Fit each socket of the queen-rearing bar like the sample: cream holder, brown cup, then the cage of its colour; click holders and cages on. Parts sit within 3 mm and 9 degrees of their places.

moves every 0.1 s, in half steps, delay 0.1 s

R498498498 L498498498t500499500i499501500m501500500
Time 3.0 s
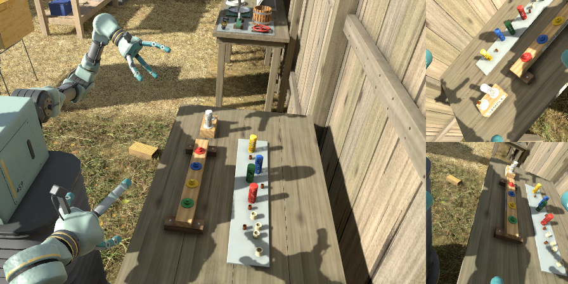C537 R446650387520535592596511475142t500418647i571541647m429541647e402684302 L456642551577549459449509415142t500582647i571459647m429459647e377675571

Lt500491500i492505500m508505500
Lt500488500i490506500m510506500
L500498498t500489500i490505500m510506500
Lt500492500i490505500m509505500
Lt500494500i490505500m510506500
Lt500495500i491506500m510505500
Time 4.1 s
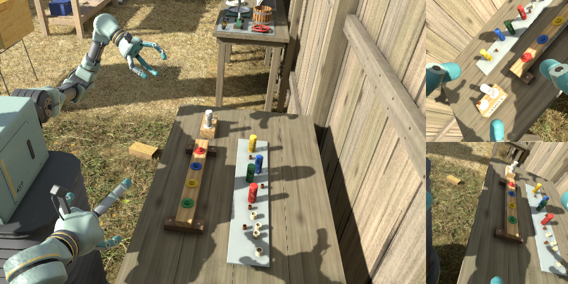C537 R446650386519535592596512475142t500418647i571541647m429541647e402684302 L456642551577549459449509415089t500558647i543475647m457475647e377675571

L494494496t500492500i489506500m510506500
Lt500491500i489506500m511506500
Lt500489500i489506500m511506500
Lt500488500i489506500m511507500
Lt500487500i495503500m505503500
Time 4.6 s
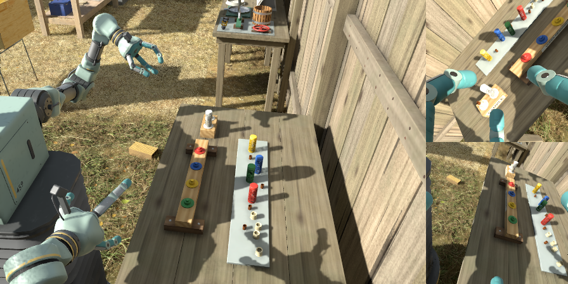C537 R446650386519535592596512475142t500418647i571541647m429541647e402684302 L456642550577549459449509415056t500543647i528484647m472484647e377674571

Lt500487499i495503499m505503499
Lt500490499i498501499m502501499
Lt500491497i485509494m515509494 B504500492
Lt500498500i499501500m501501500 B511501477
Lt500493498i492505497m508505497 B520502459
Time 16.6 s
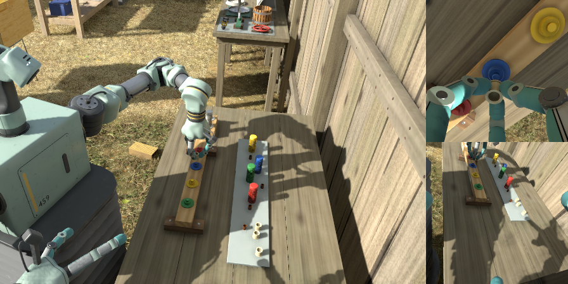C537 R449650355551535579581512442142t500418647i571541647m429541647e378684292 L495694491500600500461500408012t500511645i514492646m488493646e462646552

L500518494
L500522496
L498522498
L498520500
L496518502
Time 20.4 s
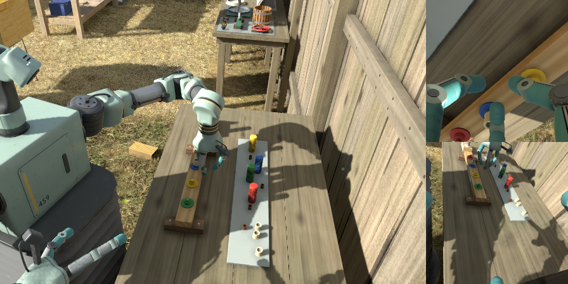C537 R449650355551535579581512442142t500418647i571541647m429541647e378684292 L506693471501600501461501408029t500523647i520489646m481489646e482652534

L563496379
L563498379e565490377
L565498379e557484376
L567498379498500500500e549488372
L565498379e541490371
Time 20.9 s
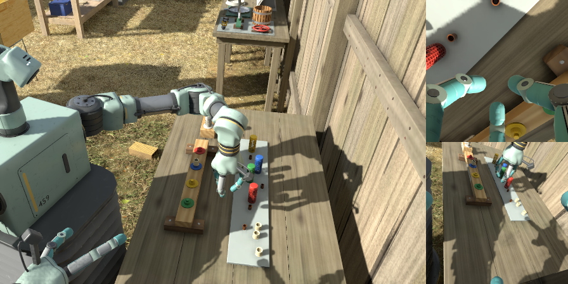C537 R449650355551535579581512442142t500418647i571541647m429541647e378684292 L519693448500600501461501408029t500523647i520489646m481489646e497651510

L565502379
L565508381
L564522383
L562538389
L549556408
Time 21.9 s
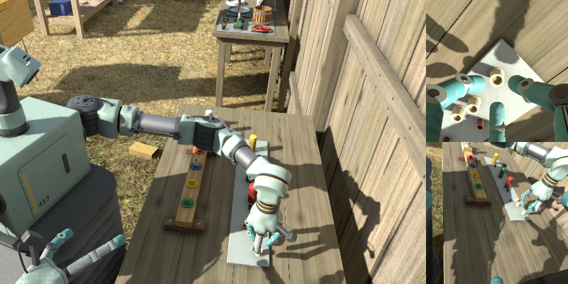C537 R449650354551535579581512442142t500418647i571541647m429541647e378683292 L542706407500600501461501408029t500523647i520489646m481489646e504654467

hold
hold
L500508502
L500520502498500502500
L500530502
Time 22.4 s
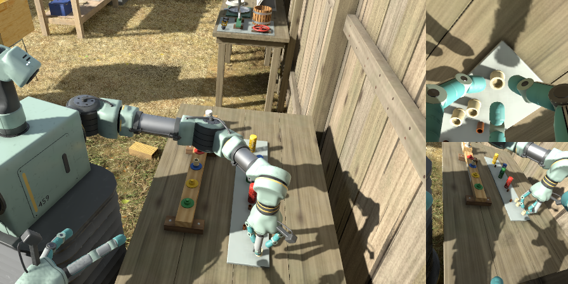C537 R449650354551535579581512442142t500418647i571541647m429541647e378683292 L542707407500600500461501408029t500523647i520489646m481489646e504654467

L498530502t500495500i497502501m503501501
L498524502m503502501
L498516504t500494500i496503500m504502500
Lt500494500i495503500m505503500
Lt500495500i495503500m505503500
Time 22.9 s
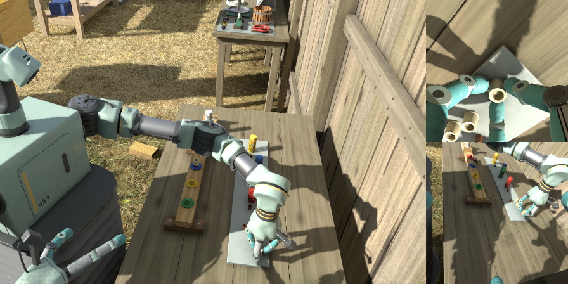C537 R449650355551535579581512442142t500418647i571541647m429541647e378683292 L542713407499600500461499408020t500517647i516491647m484491647e504658466

L498498502t500494500i495503500m505503500
Lt500495498i494503497m506503497
Lt500487493i483509490m516509490
Lt500480487i474515481m525515481
Lt500478486i472516479m527516479
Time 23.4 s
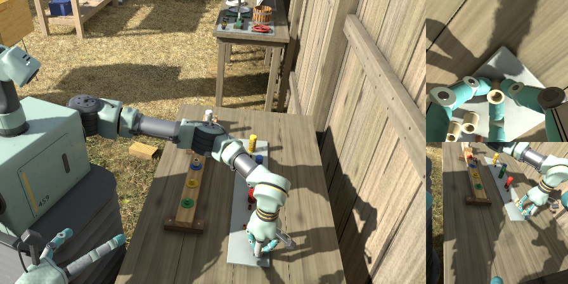C537 R449650355551535579581512442142t500418647i571541647m429541647e378683292 L542713407499600500461500408013t500513647i513492647m487492647e504658466

Lt500479487
L496482504
L494456506m526516481
L479426518
L454408535
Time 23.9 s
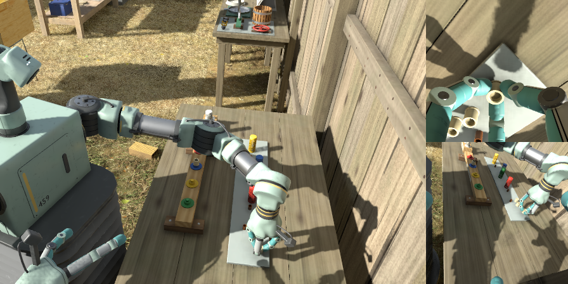C537 R449650354551535579581512442142t500418647i571541647m429541647e378684292 L542710408499600500461500408012t500512646i513493647m488492646e504657467

L426412556
L403432573500500500500
L390456584
L384476591
L380488591
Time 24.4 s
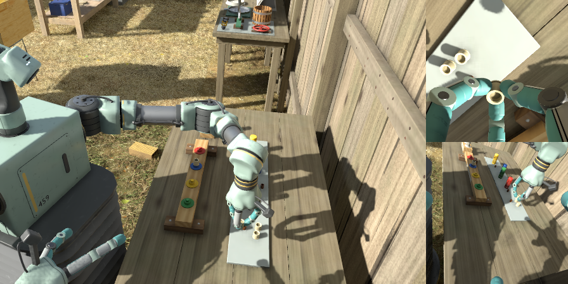C537 R449650355551535579581512442142t500418647i571541647m429541647e378684292 L526695419500600500461500408012t500512646i513493647m488492646e504649483

L380494591e477522600
L378498591
L380498591
L388500586
L401498575
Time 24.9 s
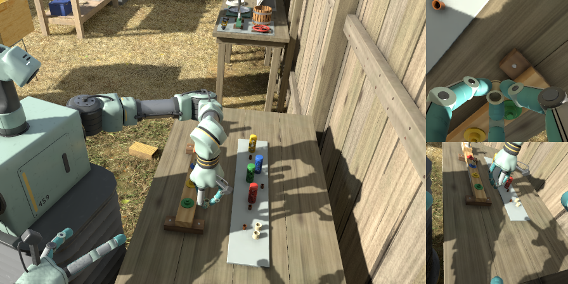C537 R449650355551535579581512442142t500418647i571541647m429541647e378684292 L502694438501600499461500408012t500512646i513493647m488492646e499652504

L428500555
L458498531
hold
L494498502
hold
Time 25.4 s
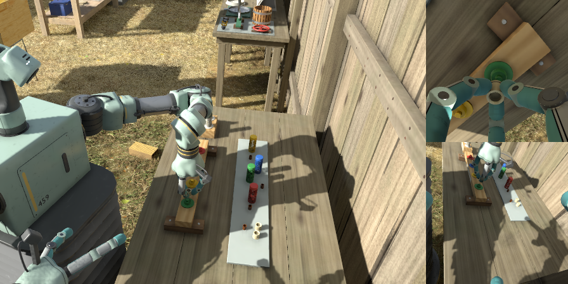C537 R449650355551535579581512442142t500418647i571541647m429541647e378683292 L490695446500600500461500408012t500512646i513493647m488492646e495654514

hold
L496506498
L494514496
L494520496
L496518498
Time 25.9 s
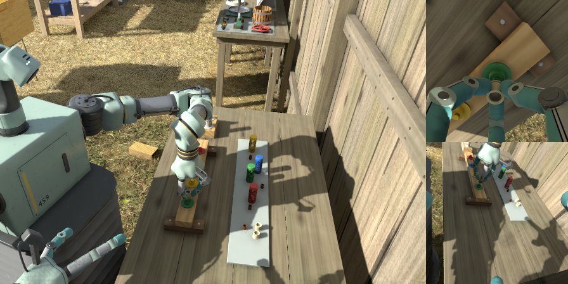C537 R449650355551535579581512442142t500418647i571541647m429541647e378683292 L490696446499600500461500408012t500512646i513493647m488492646e495654514

L496516500
L498514502
L498518502
L498520502
L498526502
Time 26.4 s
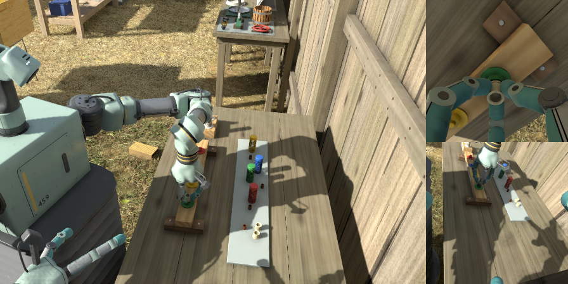C537 R449650355551535579581512442142t500418647i571541647m429541647e378683292 L489699445500600500461500408012t500512646i513493646m487492646e495656514

L498526502
L498522502
hold
L498520502
hold
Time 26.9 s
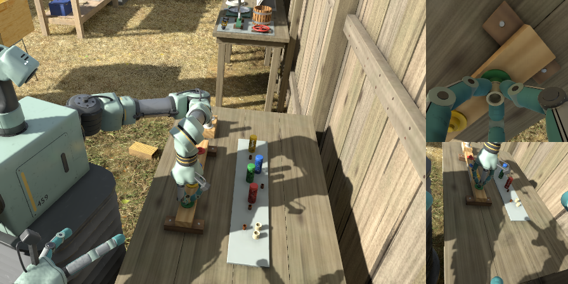C537 R448650355551535579581512442142t500418647i571541647m429541647e378683292 L489701445500600500462500408012t500512646i513492646m487492646e495657514

hold
L498506502
L498494502
L498492502
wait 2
L496494502
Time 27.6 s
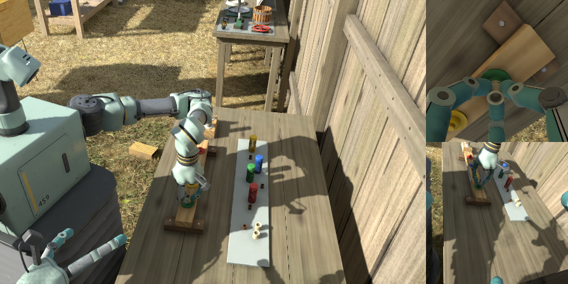C537 R449650355551535579581512442142t500418647i571541647m429541647e378684292 L490700445499600500461500408012t500512646i513493646m487492646e495657514

hold
hold
Lt500489495i485508492m514509492
L498496500t500499500i499500500m501500500
Lt500501500i501499500m499499500
L498498500t500502499i502499499m498499499
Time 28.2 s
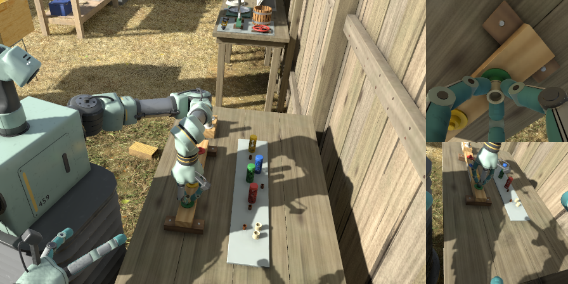C537 R449650355551535579581512442142t500418647i571541647m429541647e378683292 L489700445500600500461500408015t500513647i514492647m486491647e495657514

Lt500503499i502499499m497499499
Lt500507500i505497500m495498500
hold
Lt500505500i503499500
L502486500500498500500t500502500
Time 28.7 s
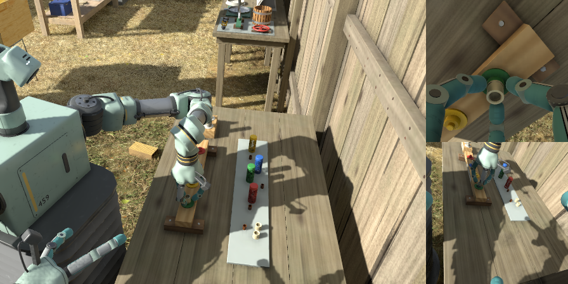C537 R449650355551535579581512442142t500418647i571541647m429541647e378683292 L489700445499600500461500408028t500521646i519489647m481489646e495657514

L510466497500492500500e507490487
L535454489500484500500t500498500i497502499m503502499
L570458475500474500500t500491497i488506495m512507495
L604472464500466500500t500498500i497501499m503502499
L623484457500462498500t500492497i489506495m511506495
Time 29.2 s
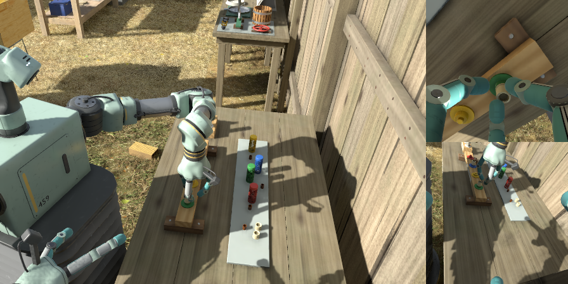C537 R449650355551535579581512442142t500418647i571541647m429541647e378684292 L494695444499600500468500405021t500519646i516491645m484491645e496654511

L629496456500462498500t500503501i504498502m496498502
L629504456500462498500t500495498i494503498m506503498
L623522457500462498500t500504502i506497503m494497503
L615544459500460498500i505497503e517526429
L594564469500460498500m494497503e512538439
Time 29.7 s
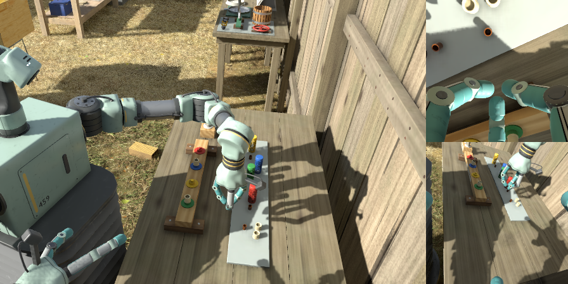C537 R449650355551535579581512442142t500418647i571541647m429541647e378684292 L523695434499600500498500400014t500516645i512493645m488493645e501651500

L563574479500460498500t500502501e505542458
L533564492500468498500e500534478
L512540497500480498500
hold
hold
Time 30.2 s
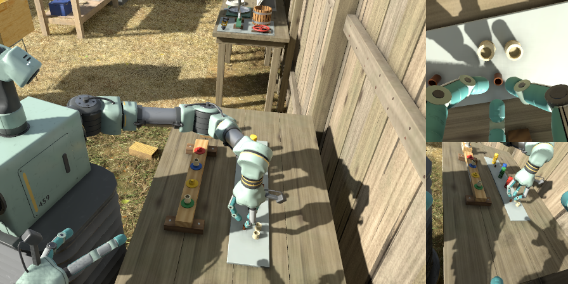C537 R449650355551535579581512442142t500418647i571541647m429541647e378684292 L534707430499600500520500402022t500519647i517490647m484491647e502658492

hold
hold
L498508502500500498500
L496520502
L496528502
L498528500t500496500i496502500m504502500
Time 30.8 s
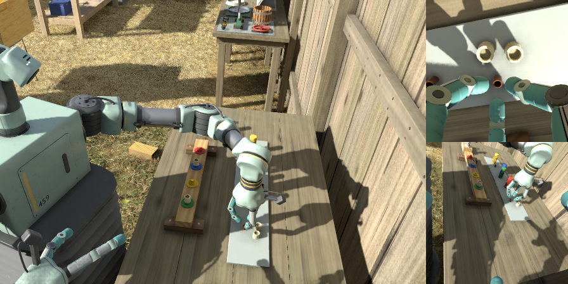C537 R449650355551535579581512442142t500418647i571541647m429541647e378684292 L534709430500600500521500402022t500519647i517490647m484491647e502659493

L498522500t500495500i495503500
L498514500t500495500i495503500m505503500
L498506502t500495500i495503500m505503500
L498502502t500495500i495503500m505503500
Lt500499500i497502500m503502500
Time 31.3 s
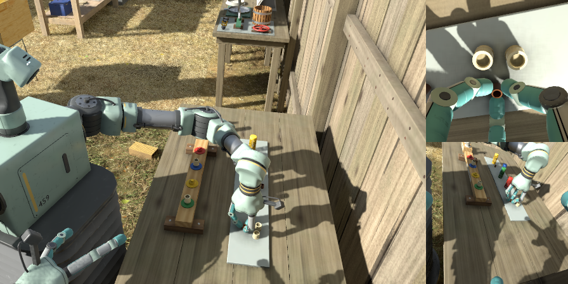C537 R449650355551535579581512442142t500418647i571541647m429541647e378684292 L534713430500600500521500402011t500513647i512493647m489493647e501662493

Lt500497498i495503497m505503497
Lt500494496i491505494m509505494
Lt500491495i488507492m512507492
Li489506493m511506493
hold
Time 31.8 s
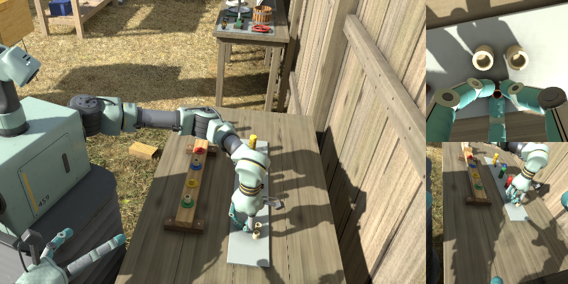C537 R449650355551535579581512442142t500418647i571541647m429541647e378684292 L534714430500600500521500402007t500512646i510495647m490495647e501662493

L498484502
L496458502m510506494
L484428507
L463402515
L434400525
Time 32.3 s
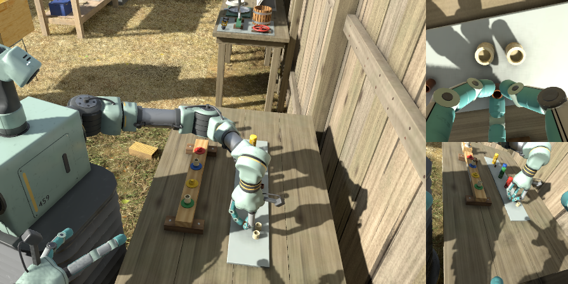C537 R449650355551535579581512442142t500418647i571541647m429541647e378684292 L533709430501600500521500402007t500512646i510495646m490495646e502659493

L406412535
L387438542e486482555
L375460547e482502557
L369478550
L367490550
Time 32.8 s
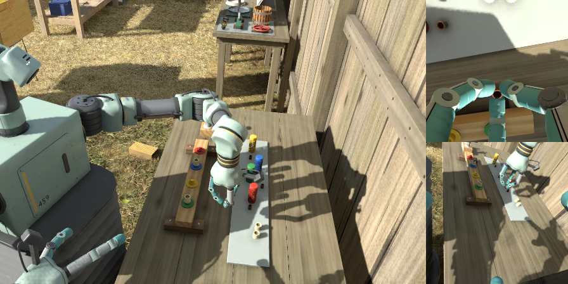C537 R449650355551535579581512442142t500418647i571541647m429541647e378683292 L515693436501600500521499402007t500512646i510495646m490495646e500651503

L375496547
L393500542
L422500530
L455500517
hold
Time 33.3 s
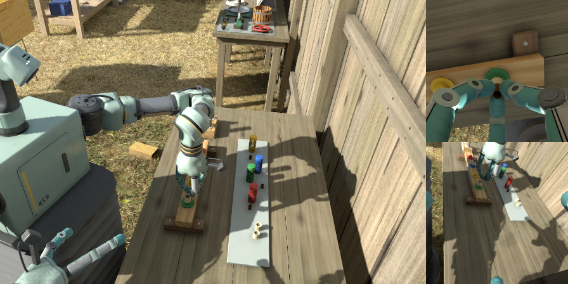C537 R449650355551535579581512442142t500418647i571541647m429541647e378683292 L492692445501600500521500402007t500512646i510495646m490495646e496654512

hold
hold
hold
L496506502
L496514502
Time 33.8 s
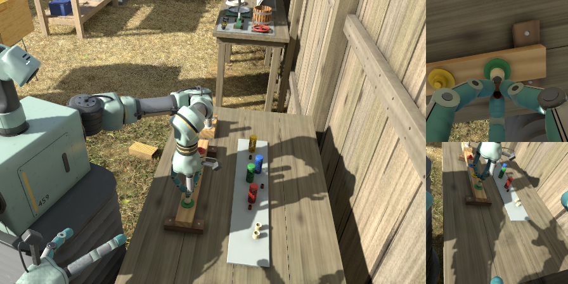C537 R449650355551535579581512442142t500418647i571541647m429541647e378683292 L490692446500600500521500402007t500512646i510495646m490495646e496654512

L498518502
L498518500
L498514500
L498512500
L498508502
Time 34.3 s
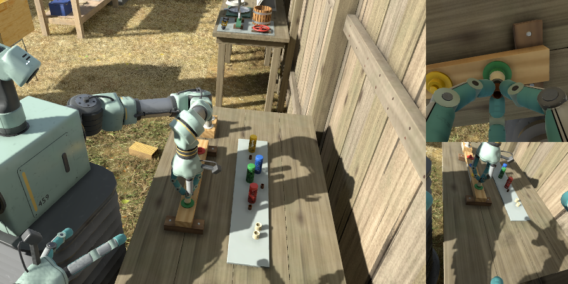C537 R449650355551535579581512442142t500418647i571541647m429541647e378683292 L489695446500600500521500402007t500512646i510495646m490495646e495656513

L498506502
hold
hold
hold
Lt500494497i492504496m507505496
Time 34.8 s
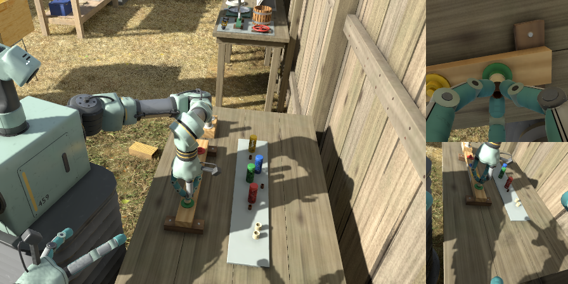C537 R449650355551535579581512442142t500418647i571541647m429541647e378683292 L489697446500600500521500402007t500512646i510495646m491495646e495657513

L498496500t500498499i497502499m502502499
Lt500501500i501500500m499500500
Lt500502500i502499500m498499500
Lt500503500i503498500m498498500
Lt500504500i503498500m497498500
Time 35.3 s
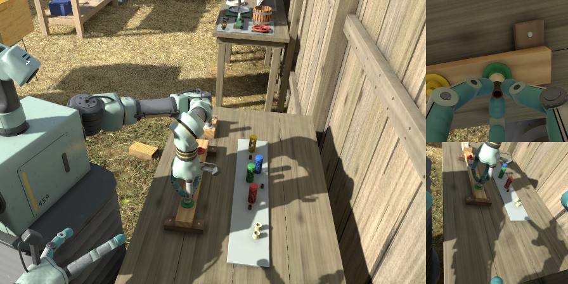C537 R449650355551535579581512442142t500418647i571541647m429541647e378683292 L489696446500600500521500402011t500514646i512494647m488494647e495657513

Li504497500m496497500
hold
L504492500t500506500i506496500m494496500
L516480495500502500500m495497500
L539472483500508500500
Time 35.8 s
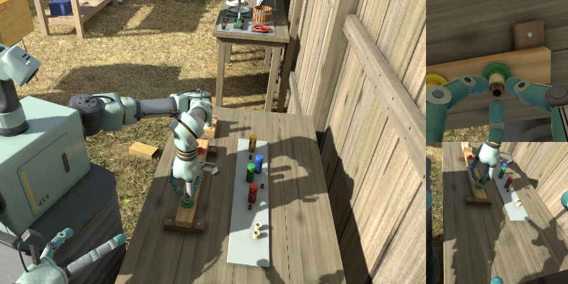C537 R449650355551535579581512442142t500418647i571541647m429541647e378683292 L490696446500600500521500402025t500520646i518490647m483490647e495657513

L572474469500514500500
L599482455500520500500e521478456
L613490450500522500500
L618496447500524498500
L619498449500524498500
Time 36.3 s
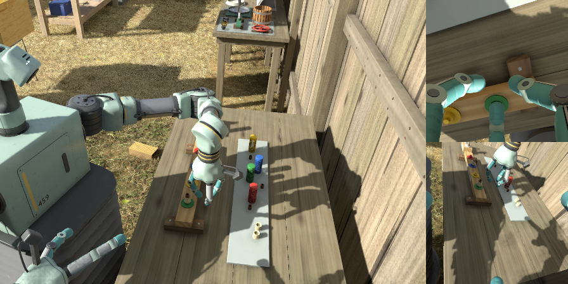C537 R449650355551535579581512442142t500418647i571541647m429541647e378683292 L507692438499600500510500400030t500523646i520488647m480488647e498652507

L619502449500524498500
L617508449500524498500
L615522449500524498500
L609542452500524498500e514512415
L589558461500524498500
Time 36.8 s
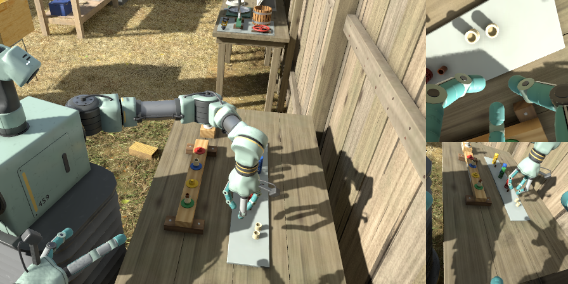C537 R449650355551535579581512442142t500418647i571541647m429541647e378683292 L529694429500600500494500400030t500523646i520488647m480488647e503647493

L560568474500526498500
L533560488500522498500
L512538495
hold
hold
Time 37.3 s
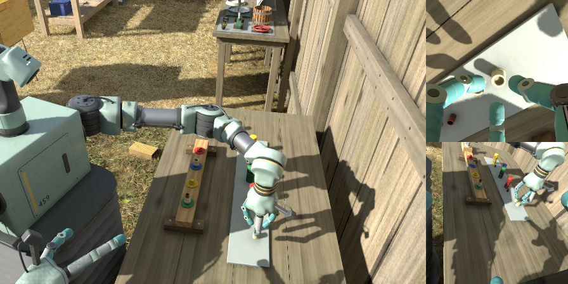C537 R449650355551535579581512442142t500418647i571541647m429541647e378683292 L542706423500600501479501402030t500523646i520488647m480488647e504652482

hold
hold
L498510502498500500500
L498522500
L498532500
L498532500t500496500i496502500m504502500
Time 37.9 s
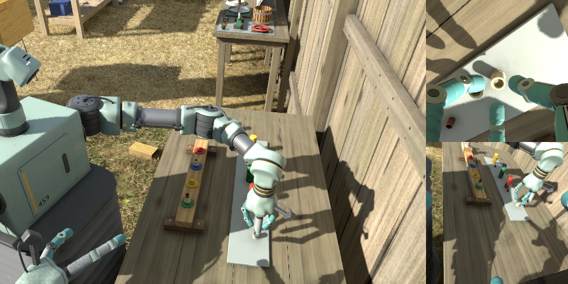C537 R449650355551535579581512442142t500418647i571541647m429541647e378683292 L542707423500600500478500402030t500523646i520488647m480488647e504654482

L498524502t500495500i495503500m504503500
L498516502m504503500
L498508502t500495500i495503500m505503500
Lt500495500i495503500m505503500
Lt500495500i495503500m505503500
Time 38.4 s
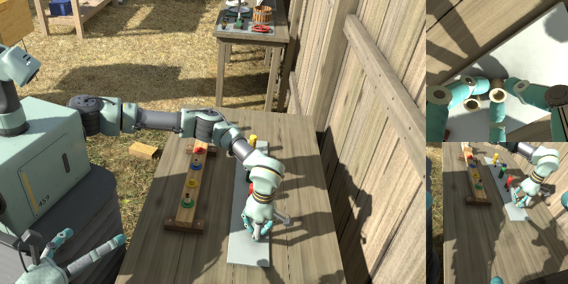C537 R449650355551535579581512442142t500418647i571541647m429541647e378683292 L542713423500600500478500402019t500517646i515491647m485491647e504657482

Lt500497498i495503497m505503497
Lt500489494i484509490m515509490
Lt500481489i475514482m524514482
Lt500479487i474515480m527515480
Lt500479488m526514481
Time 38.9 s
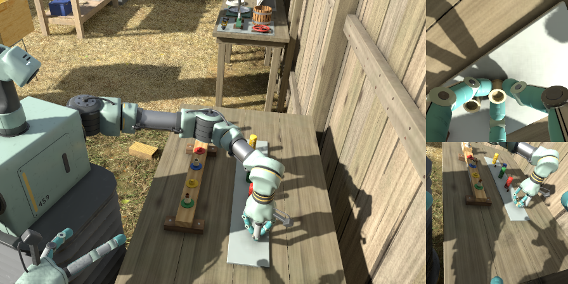C537 R449650355551535579581512442142t500418647i571541647m429541647e378683292 L542713423500600500478500402013t500515646i512493646m488494646e504657482

L496484502
L496462504i475515481
L487436515
L468416530
L446414552
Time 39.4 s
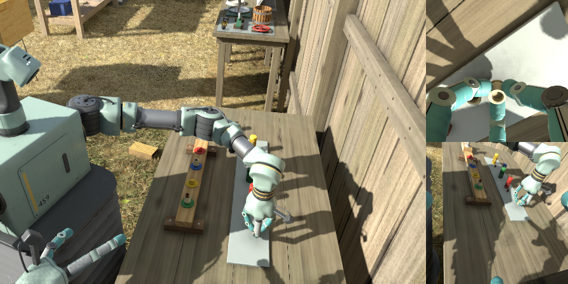C537 R449650355551535579581512442142t500418647i571541647m429541647e378683292 L542709423500600500478500402012t500514646i512493646m488493646e504654483

L427428570e486476585
L414450583
L406470589
L402484591
L402492591
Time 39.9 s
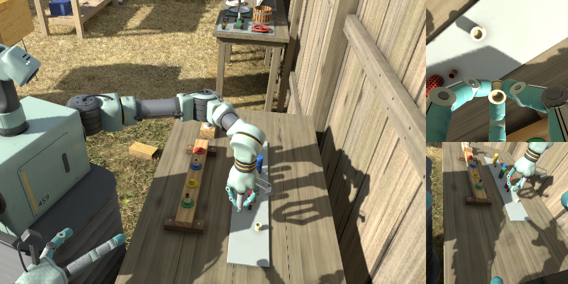C537 R449650355551535579581512442142t500418647i571541647m429541647e378683292 L528696436501600500478500402012t500514646i512493646m488493646e501649501

L402496591
L402498591
L401498594
L402500591
L410498585
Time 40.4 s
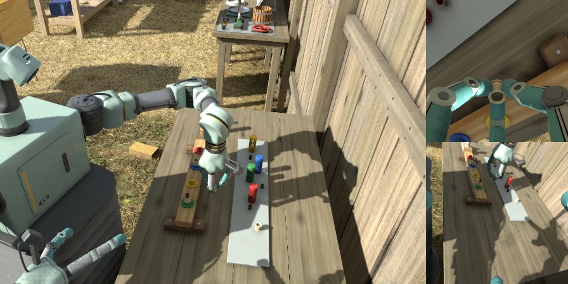C537 R449650355551535579581512442142t500418647i571541647m429541647e378683292 L508695455501600500478500402012t500514646i512493646m488493646e491650522

L423498572
L444498552
L468498528
hold
hold
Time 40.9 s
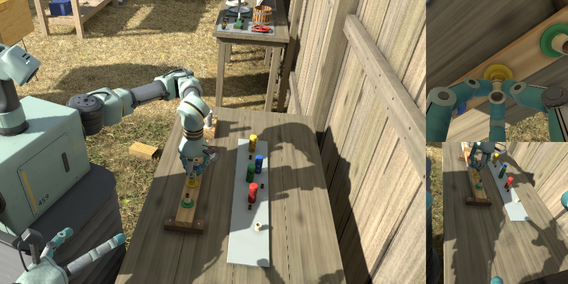C537 R449650355551535579581512442142t500418647i571541647m429541647e378683292 L494695468501600500478500402012t500514646i512493646m488493646e480649536

hold
hold
L496506500
L496514498
L496518498
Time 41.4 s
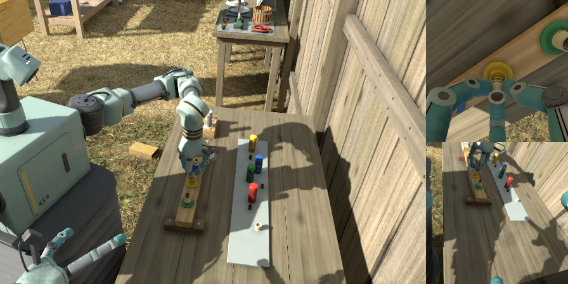C537 R449650355551535579581512442142t500418647i571541647m429541647e378683292 L493695468500600500478500402012t500514646i512493646m488493646e480649537

L498514498
L498512500
L498514500i475516481
L498518502
L498520502
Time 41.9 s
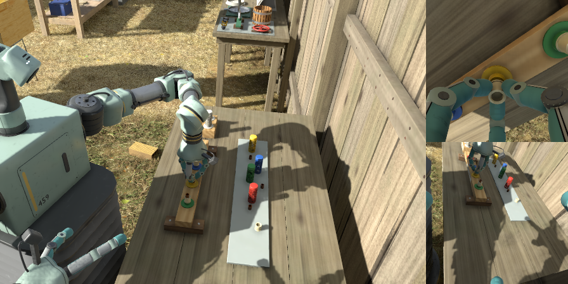C537 R449650355551535579581512442142t500418647i571541647m429541647e378683292 L493699468500600500478500402012t500514646i512493646m488493646e480650537

L498524502
L498528500
hold
hold
hold
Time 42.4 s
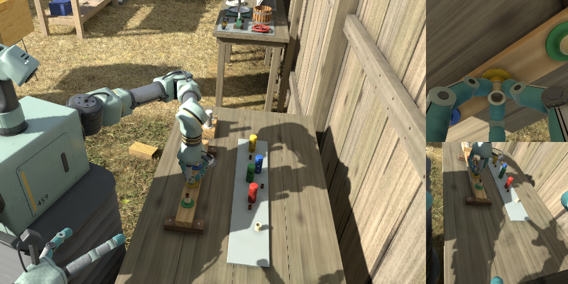C537 R448650355551535579581512442142t500418647i571541647m429541647e378683292 L493701468501600499478500402012t500514645i512493646m488493645e479651537

L498506502
L498494502
L498492502
hold
hold
hold
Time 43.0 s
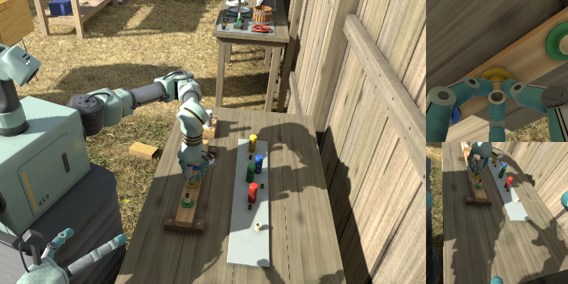C537 R449650355551535579581512442142t500418647i571541647m429541647e378683292 L493700468500600500478500402012t500514645i512493646m488493645e480651537

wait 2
Lt500489495i486508492m514508492
L498496500t500499500i499500500m501500500
Lt500501500i501499500m499499500
Lt500502499i502499499m498499499
Lt500503499i503499499m497499499
